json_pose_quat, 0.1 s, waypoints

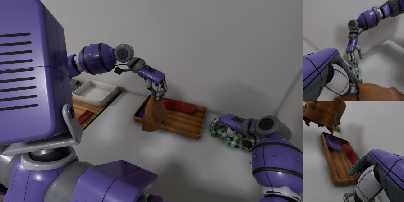R 541 -367 933, 17 20 -97, 61 75 26, 40, tips 15 19 124, 24 74 125, 6 75 125, -10 40 66. L 510 -96 1073, 2 -21 -98, -9 97 -21, 0, tips 11 -37 125, 25 -45 124, 4 -50 126, -10 -44 55. Base. Camera 12 -303 1468, 71 34 -61, 41 -91 -3
{"right": {"position": [0.541, -0.367, 0.933], "rotation": [0.045, 0.335, 0.933, 0.123], "gripper": 0.040, "thumb": [0.015, 0.019, 0.124], "index": [0.024, 0.074, 0.125], "middle": [0.006, 0.075, 0.125], "ring": [-0.010, 0.040, 0.066]}, "left": {"position": [0.510, -0.096, 1.073], "rotation": [0.005, -0.045, 0.994, -0.104], "gripper": 0.000, "thumb": [0.011, -0.037, 0.125], "index": [0.025, -0.045, 0.124], "middle": [0.004, -0.050, 0.126], "ring": [-0.010, -0.044, 0.055]}, "base": [0.000, 0.000, 0.000]}

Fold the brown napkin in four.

{"right": {"position": [0.542, -0.367, 0.933], "rotation": [0.045, 0.341, 0.931, 0.122], "ring": [-0.010, 0.041, 0.065]}, "left": {"position": [0.512, -0.096, 1.072], "rotation": [0.006, -0.048, 0.993, -0.107], "thumb": [0.018, -0.062, 0.115], "index": [0.020, -0.037, 0.120], "middle": [0.006, -0.040, 0.120]}, "base": [-0.024, 0.000, 0.001]}
